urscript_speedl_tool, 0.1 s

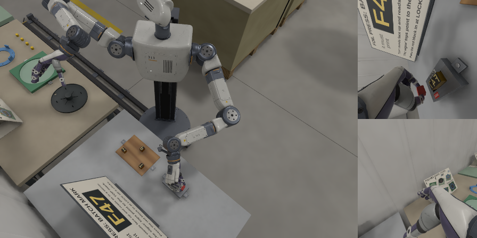R -493 823 640, -10 67 -74, -99 -9 5, 96, tips 15 -12 123, 21 106 124, 4 106 125, -13 107 122, -28 104 102. L 68 1184 314, 59 71 -37, 53 1 85, 10, tips 15 -29 124, 16 -63 125, 7 -45 63, -10 -43 56, -22 -42 50. Base. Camera 1251, 4 86 50, 100 -5 0

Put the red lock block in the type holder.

speedl(in_tool([0.000, 0.000, 0.000, 0.00, 0.00, 0.00]), a=5) # right
rq_move(0) # right
set_thumb([0.000, 0.000, 0.000]) # right
set_index([0.000, 0.000, 0.000]) # right
set_middle([0.000, 0.000, 0.000]) # right
set_ring([0.000, 0.000, 0.000]) # right
set_little([0.000, 0.000, 0.000]) # right
speedl(in_tool([0.032, 0.003, -0.014, 0.31, -0.47, 0.26]), a=5) # left
rq_move(255) # left
set_thumb([0.000, 0.000, 0.000]) # left
set_index([0.000, 0.000, 0.000]) # left
set_middle([0.000, 0.000, 0.000]) # left
set_ring([0.000, 0.000, 0.000]) # left
set_little([0.000, 0.000, 0.000]) # left
set_base([0.000, 0.000, 0.00])
